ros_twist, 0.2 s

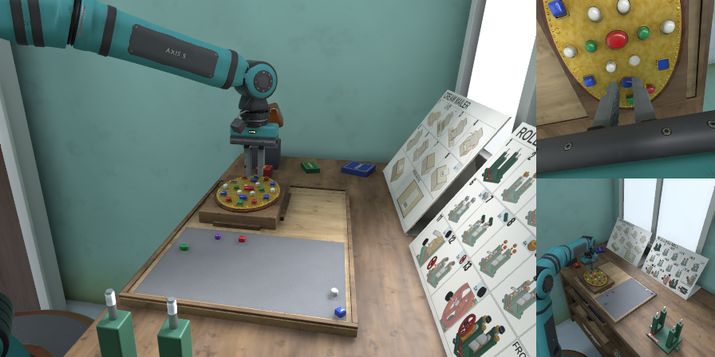R 381 542 82, 0 0 -100, -94 -35 0, 18. Camera 858 -190 389, -48 80 -35, 86 52 1

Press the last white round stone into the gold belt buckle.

twist: {linear: {x: 0.159, y: -0.131, z: 0.033}, angular: {x: -0.02, y: -0.01, z: -0.08}}
gripper: {position: 0.018}
